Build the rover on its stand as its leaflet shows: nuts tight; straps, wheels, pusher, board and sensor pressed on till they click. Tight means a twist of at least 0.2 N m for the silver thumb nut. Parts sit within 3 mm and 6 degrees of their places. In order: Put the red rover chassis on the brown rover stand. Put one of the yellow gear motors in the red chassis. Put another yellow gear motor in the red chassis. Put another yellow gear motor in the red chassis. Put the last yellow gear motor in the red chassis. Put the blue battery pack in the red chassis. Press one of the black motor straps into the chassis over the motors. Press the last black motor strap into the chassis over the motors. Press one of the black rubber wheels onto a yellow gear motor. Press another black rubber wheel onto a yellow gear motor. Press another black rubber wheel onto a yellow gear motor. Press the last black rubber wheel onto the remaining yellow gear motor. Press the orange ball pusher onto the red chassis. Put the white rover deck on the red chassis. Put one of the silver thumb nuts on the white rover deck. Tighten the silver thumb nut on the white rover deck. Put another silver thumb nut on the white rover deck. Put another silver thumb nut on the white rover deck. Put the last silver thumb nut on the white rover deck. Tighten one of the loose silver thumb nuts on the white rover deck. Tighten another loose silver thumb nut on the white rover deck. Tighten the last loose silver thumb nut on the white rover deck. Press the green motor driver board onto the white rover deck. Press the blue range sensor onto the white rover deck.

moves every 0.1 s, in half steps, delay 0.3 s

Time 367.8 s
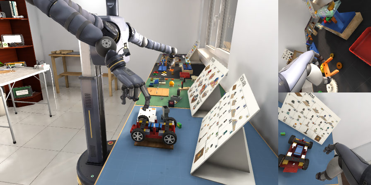C519 R494566409500600500586500450076t515501625i524592625m506592626r490540566l479539560e409471434 L576602722474596509469500405032t514486624i517422625m506456567r491460559l479460553e505532675

L499474490498502499500t505465491m500499498r500499499l500499499
L496444479498504499500
L495424462500510500500
L495424439500518500500r500498499
L496442418500524500500
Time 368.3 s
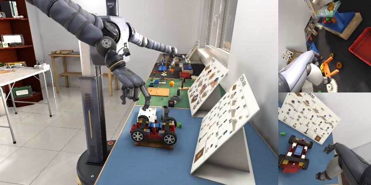C519 R494566409500600500586500450076t515501625i524592625m506592626r490540566l479539560e409471434 L576598721474596509468500405032t514486624i517422625m506456564r490458556l478459551e503528677

L499466403499526502500
L499484394497528501500
L500492392498530499500
L501494391498532499500
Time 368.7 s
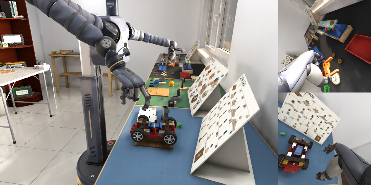C519 R494566409500600500586500450076t515501625i524592625m506592626r490540566l479539560e409471434 L575585709476596512457501410033t515486624i517422625m506455563r490457556l478458551e497517681

L500494390499530502500
L499496391499530502500
L500496392498530499500
L502494393498530499500
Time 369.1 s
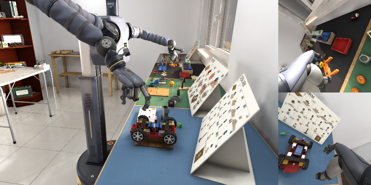C519 R494566409500600500586500450076t515501625i524592625m506592626r490540566l479539560e409471434 L575583686480596517438501422033t515486624i517422625m506455563r490457556l478458551e495513682

L500494392497530501500
L499496391497530501500e523538489
L498496393500530500500
L497494395500530500500
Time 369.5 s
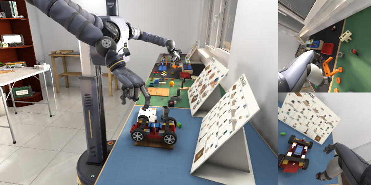C519 R494566409500600500586500450076t515501625i524592625m506592626r490540566l479539560e409471434 L575581659485596521420501440033t515486624i517422625m506455563r490457556l478458551e498520680

L494496395498530499500
L491496396498530499500
L490494398499530502500
L489494399499528502500
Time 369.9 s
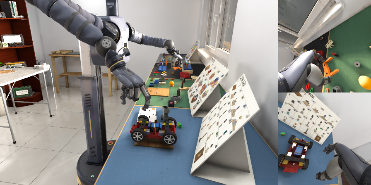C519 R494566409500600500586500450076t515501625i524592625m506592626r490540566l479539560e409471434 L575580639489597524410500457033t515486624i517422625m506455563r490457556l478458551e503528677

L489496399498528499500t505464491
L488496401498528499500e544538454
L487496403500528500500
L486494405500528500500
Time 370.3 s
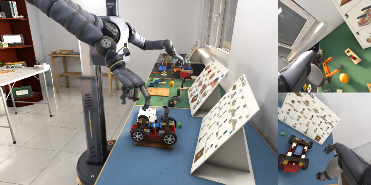C519 R494566409500600500586500450076t515501625i524592625m506592626r490540566l479539560e409471434 L572579613496597525402500481033t515486624i517422625m506455563r490457556l478458551e514542667

L484494403497528501500
L483496405497528501500
L484496408500528500500
L484496408500526500500e539518437
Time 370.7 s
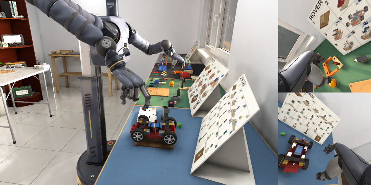C519 R494566409500600500586500450076t515501625i524592625m506592626r490540566l479539560e409471435 L570578594501597525400501500033t517486624i516422625m506455563r490457556l478458551e522548658

L484496408497526501500e537514436
L483496410497526501500t502465491e533514435
L482494411498526499500
L481494413498526499500
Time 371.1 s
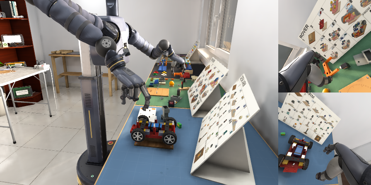C519 R494566409500600500586500450076t515501625i524592625m506592626r490540566l479539560e409471434 L566577571506597524403501523033t517486624i516422625m506455563r490457556l478458551e532554640

L481496413499526502500
L481494413499526502500
L480494415498526499500
L480496415498524499500e517496438
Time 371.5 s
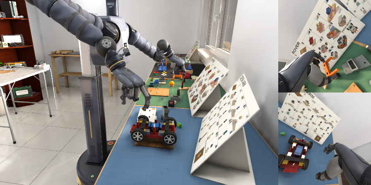C519 R494566409500600500586500450076t515501625i524592625m506592626r490540566l479539560e409471434 L563576554510597522408501540033t517486624i516422625m506455563r490457556l478458551e537556629

L481496416497524501500
L480496417497524501500t501464491
L479494419498524499500
L479494419500526500500
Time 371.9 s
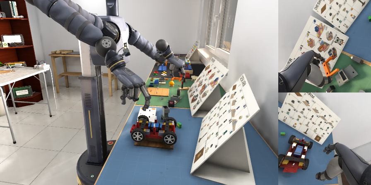C519 R494566409500600500586500450076t515501625i524592625m506592626r490540566l479539560e409471434 L558575535514597519418501557033t517486624i516422625m506455563r490457556l478458551e541557614

L479496419499524502500
L479496419497524501500
L478494421497524501500
L478494421498524499500e502482443
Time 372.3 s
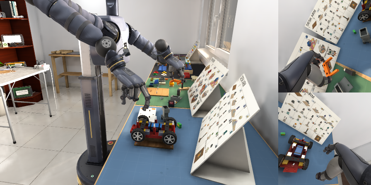C519 R494566409500600500586500450076t515501625i524592625m506592626r490540566l479539560e409471434 L554574516517597516430501571033t516486624i516422625m506455563r490457556l478458551e543556600

L479496424498522499500e503480445
L482496433497520501500e506474456
L486496447499516502500e509466466
L492498471500510500500e507476481
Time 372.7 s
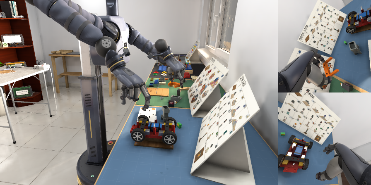C519 R494566409500600500586500450076t515501625i524592625m506592626r490540566l479539560e409471434 L549573498519597512444501583032t515486624i516422625m506455563r490457556l478458551e543553587

hold
hold
L502498501
hold
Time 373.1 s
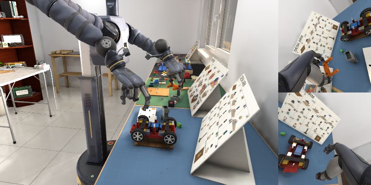C519 R494566409500600500586500450076t515501625i524592625m506592626r490540566l479539560e409471434 L546572486521597510454501589032t515486624i516422625m506455563r490457556l478458551e545547579

hold
hold
L499500502
hold
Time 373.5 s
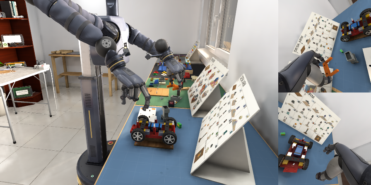C519 R494566409500600500586500450076t515501625i524592625m506592626r490540566l479539560e409471434 L546572486520597510454501589032t515486624i516422625m506455563r490457556l478458551e545547579

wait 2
B500500497
B500500488
B500500475
B500500461
R497500498 L497500498 B500500450
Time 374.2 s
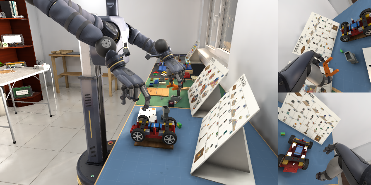C519 R493566409500600500586500450076t515501625i524592625m506592626r490540566l479539560e408471434 L546572486520597509454501589032t515486624i516422625m506455563r490457556l478458551e545547579

R496500500 B500500440
L498498499 B500500433
R497500501 L498498499 B500500428
Lt504465491 B500500426
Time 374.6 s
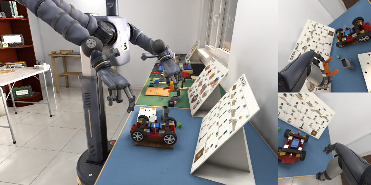C519 R478566405500600500580500441076t515501625i524592625m506592626r490540566l479539560e396471439 L539572476521597507464501593032t515486624i516422625m506455563r490457556l478458551e547547568

B500500426
B500500428
B500500433
R502498501 L502500501 B500500440
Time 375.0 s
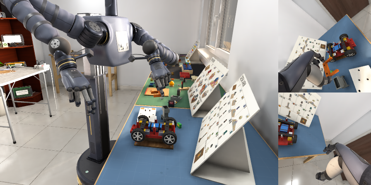C519 R446566402500600500566500425076t515501625i524592625m506592626r490540566l479539560e374470453 L521572458522597502485501599033t515486624i516422625m506455563r490457556l478458551e549547546

B500500449
B500500459
B500500472
R503500499 L503500502 B500500485
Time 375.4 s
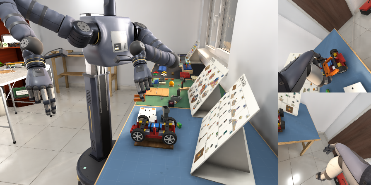C519 R413566406500600500547500412076t515501625i524592625m506592626r490540566l479539560e353470474 L498572444523597497507501600033t516486624i516422625m506455563r490457556l478458551e545547522

R506500499
hold
R502498501
hold
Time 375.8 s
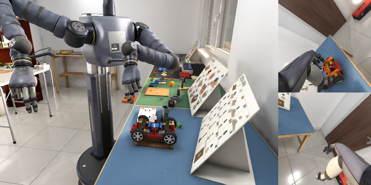C519 R402566409500600500541500409076t515501625i524592625m506592626r490540566l479539560e349471479 L490572441522597496515501599033t516486624i516422625m506455563r490457556l478458551e543547517

hold
hold
hold
hold
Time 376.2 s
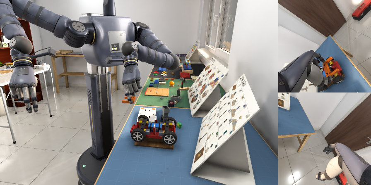C519 R403566409500600500541500409076t515501625i524592625m506592626r490540566l479539560e349471479 L491572441522597496515501599033t516486624i516422625m506455563r490457556l478458551e543547517

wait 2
L502514485e501488494
L503530469502502501500e503476488
L502548462503502502500e504472486
L503560464e501474487
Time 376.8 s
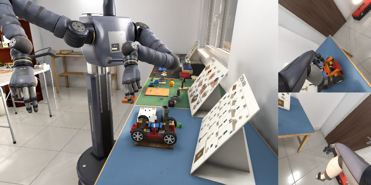C519 R403566409500600500541500409076t515501625i524592625m506592626r490540566l479539560e349471479 L491573441522597496515501599033t516486624i516422625m506455563r490457556l478458551e543547517

L503564476e501486494
L503562488499500502500e497506501
L500556496e494520506
L500548500
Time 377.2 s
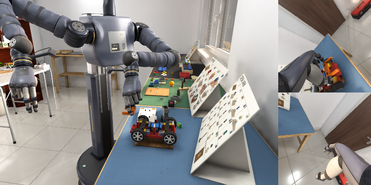C519 R403566409500600500541500409076t515501625i524592625m506592626r490540566l479539560e349471479 L491584433522598498515499599033t516486624i516422625m506455563r490457556l478458551e544542514

L499528502
hold
hold
hold
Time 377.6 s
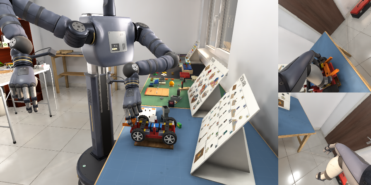C519 R403566409500600500541500409076t515501625i524592625m506592626r490540566l479539560e349471479 L491595432521598498515499599033t516486624i516422625m506455563r490457556l478458551e542545515

hold
L500500500
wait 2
L498506499502504501500
L498512499502506501500
L498514499
L500516500
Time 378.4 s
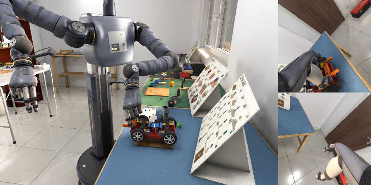C519 R403566409500600500541500409076t515501625i524592625m506592626r490540566l479539560e349471479 L491596432521598497516499599033t516486624i516422625m506455563r490457556l478458551e542545515

L499514502
L499512502
L500508500
L500506500502500501500
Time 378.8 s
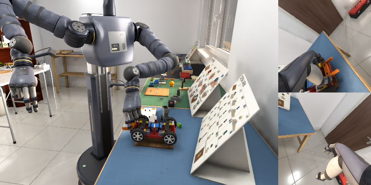C519 R403566409500600500541500409076t515501625i524592625m506592626r490540566l479539560e349471479 L491600432521598497518499598033t516486624i516422625m506455563r490457556l478458551e542547515

L500500500
L500496500
L499494502
L499492502
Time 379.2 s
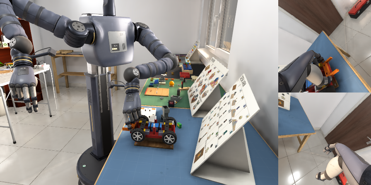C519 R403566409500600500541500409076t515501625i524592625m506592626r490540566l479539560e349471479 L491600432520598498518499598033t516486624i516422625m506455563r490457556l478458551e541547515

L499492502
hold
hold
hold
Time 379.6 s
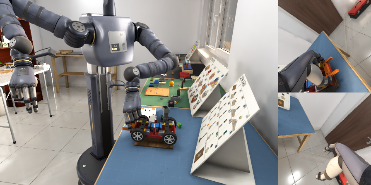C519 R403566409500600500541500409076t515501625i524592625m506592626r490540566l479539560e349471479 L491599432520598498518499598033t516486624i516422625m506455563r490457556l478458551e542547515

Lt502465490
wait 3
Lt502473494i502527494
Lt500491499i500509499
Lt500501500i500499500
Lt500502500i500498500
Lt501503500i501497500
Lt501504500i501497500
Lt500509500i500491500m500501505r500502504l500500503
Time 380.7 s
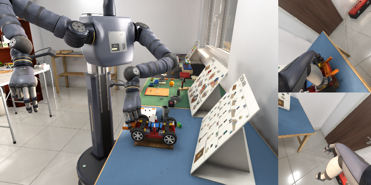C519 R403566409500600500541500409076t515501625i524592625m506592626r490540566l479539560e349471479 L491599432520598498518499598034t515487624i515420625m506455563r490457556l478458551e542547515

Lt499506500i499494500m500502507l500501503
Lt499503500m500502507r500502507l501502506
Lm500500506r500501504
Lt500499500m500499504r500500504l500500503
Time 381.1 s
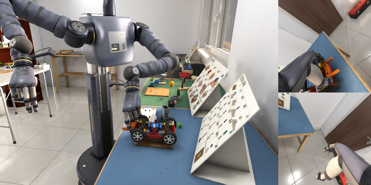C519 R403566409500600500541500409076t515501625i524592625m506592626r490540566l479539560e349471479 L491599432520598498518498598045t516494624i516413625m506456566r490458558l478459553e542546515

Lm500499503r500500502l500500502
L502496501r500500502
L502476501r500500502
L500458500l500500501
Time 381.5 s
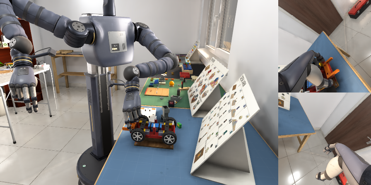C519 R403566409500600500541500409076t515501625i524592625m506592626r490540566l479539560e349471479 L491599432520598498518498598046t515495624i515412625m506457573r490459563l478460558e542546515

L500452500r500501501
L500454500l500501501
L500472500e504480493
hold
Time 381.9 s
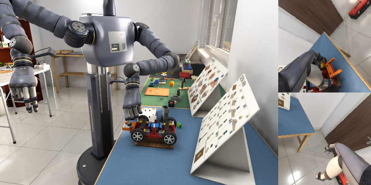C519 R403566409500600500541500409076t515501625i524592625m506592626r490540566l479539560e349471479 L491594432520598498518498598046t515495624i515412625m506456574r490459565l478460559e543545515

hold
hold
hold
hold
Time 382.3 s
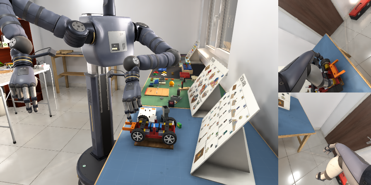C519 R403566409500600500541500409076t515501625i524592625m506592626r490540566l479539560e349471479 L491588432520598498518498598046t515495624i515412625m506456574r490460566l478461560e544541514

hold
R524496503500494500500t500491500i500509500m500510500 L514486516500498500500
R551494505500488500500t500487499i499510500m500515500 L530474535501494503500
R578504510500482500500t500489498 L549476551500492504500
R596516512500478500500i500506498 L558482562500490504500
R601522511500478500500i500504499 L560484567501488506500
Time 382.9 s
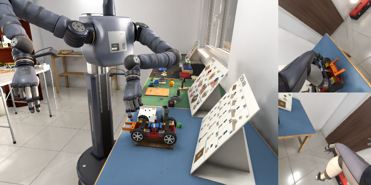C519 R408565409500600500545500411092t515493625i524600626m506601626r490540566l479539560e349472477 L494585435519598498516499599046t515495624i515412625m506456574r490460566l478461560e547541516

R603524512500478500500 L560486567501488506500e558492562
R602526513500476500500 L561486568501490506500e557492568
R601524520500476500500 L563484569501490506500e551494574
R598524527498476499500 L561486568501488506500
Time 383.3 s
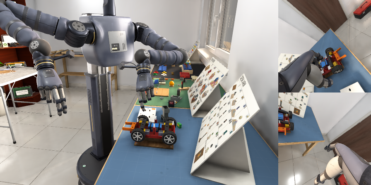C519 R430569412500600500559501419096t515488623i524606624m506607626r490540566l479539560e350484461 L507581449516599499508500600046t515495624i515412625m506456574r490460566l478461560e560541529

R595524537498476499500 L561486568501488506500
R591524547500476500500 L561484568501490506500
R587524553500476500500 L561484568501490506500
R582524562500478500500 L560486567501488506500
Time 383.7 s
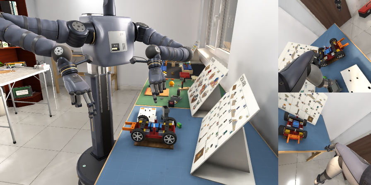C519 R451575417499600500573500431096t515488623i524606624m506607626r490540566l479539560e357501444 L520578464511599500500500600046t515495624i515412625m506456574r490460566l478461560e571540546

R578522569500478500500 L561486568500488504500e525478593
R572520574498478499500 L561484568500490504500e522470598
R567520579499478497500 L561484568500490504500e514470600
R562520583501480498500 L561484568500488504500e506470602
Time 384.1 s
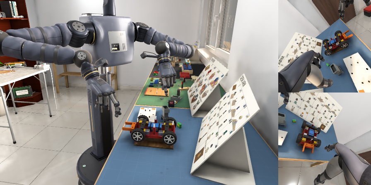C519 R470580431499600500584501445096t515488623i524606624m506607626r490540566l479539560e370519433 L533575479507600501491500600046t515495624i515412625m506456574r490460566l478461560e578537567

R558520585500480500500e580568481 L560484567501488506500e501466602
R555520586500480500500 L560486567501490506500
R554520587500482500500 L558486566499490506500
R554520587500482500500 L550488556498490503500
